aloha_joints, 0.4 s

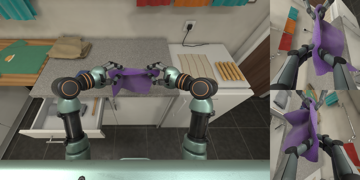R joints 0 -6 134 40 -80 -14, 500 -67 418, 64 68 -37, 50 -1 87, 4, tips 0 -11 145, 12 10 148, -12 11 147. L joints 0 -8 135 37 -82 -15, 500 69 420, 66 -65 -38, -50 1 -87, 5, tips 0 13 145, 12 -8 148, -12 -11 147. Torso joints 840. Base. Head 0 56. Camera 124 0 829, 56 0 -83, 0 -100 0
[-0.003, -0.136, 2.355, 0.642, -1.432, -0.260, 0.04, 0.000, 0.013, 0.145, 0.012, -0.008, 0.148, -0.012, -0.011, 0.147, -0.007, -0.104, 2.337, 0.699, -1.402, -0.250, 0.03, 0.000, -0.011, 0.145, 0.012, 0.010, 0.148, -0.012, 0.011, 0.147, 0.840, 0.000, 0.000, 0.000, 0.000, 0.980]

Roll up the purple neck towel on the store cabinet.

[-0.004, -0.134, 2.355, 0.644, -1.430, -0.260, 0.00, 0.000, 0.002, 0.141, 0.012, 0.004, 0.143, -0.012, -0.002, 0.144, -0.006, -0.103, 2.336, 0.700, -1.402, -0.250, 0.00, 0.000, 0.001, 0.141, 0.012, -0.002, 0.143, -0.012, 0.001, 0.143, 0.840, 0.000, 0.000, 0.000, 0.000, 0.979]
